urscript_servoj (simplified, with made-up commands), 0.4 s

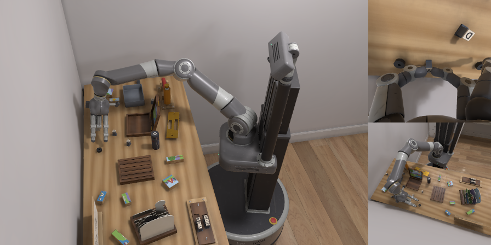R joints 28 56 61 60 -67 85 -114, 802 32 30, 20 16 -97, -35 93 8, 8, tips 0 -18 158, 30 123 159, 0 13 160, -30 122 160. Torso joints 514. Base. Camera 254 1374 1433, 5 -71 -71, -100 -8 1
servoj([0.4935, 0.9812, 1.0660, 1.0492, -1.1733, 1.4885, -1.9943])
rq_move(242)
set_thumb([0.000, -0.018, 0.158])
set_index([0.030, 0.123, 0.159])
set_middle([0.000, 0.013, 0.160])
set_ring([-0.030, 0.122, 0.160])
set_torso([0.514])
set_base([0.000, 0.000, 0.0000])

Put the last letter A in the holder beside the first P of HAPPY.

servoj([0.4922, 0.9538, 1.0682, 1.0415, -1.1661, 1.5051, -2.0078])
rq_move(255)
set_thumb([0.000, -0.014, 0.156])
set_index([0.030, 0.111, 0.168])
set_middle([0.000, 0.008, 0.158])
set_ring([-0.030, 0.109, 0.169])
set_base([0.000, 0.000, -0.0002])
